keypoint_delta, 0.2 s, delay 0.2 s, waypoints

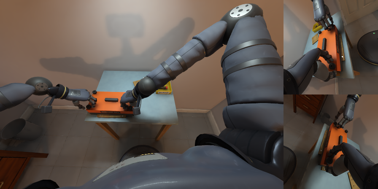R -64 485 248, 9 100 -1, -96 9 26, 34, tips 14 22 124, 24 71 125, 7 71 125, -10 41 63, -21 39 58. L -309 484 257, -8 100 -3, -92 -8 -38, 34, tips 15 -23 124, 24 -71 125, 7 -71 125, -10 -41 65, -22 -40 57. Base. Head -14 55. Camera 569, 0 82 57, 100 0 0

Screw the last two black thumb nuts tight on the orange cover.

R499500499497500513503499493t500500500i500500500m499500501r500499502l500500500 L499500501507500489498499506t500500500i500500500m500500500r500501501l501501502 B500500500
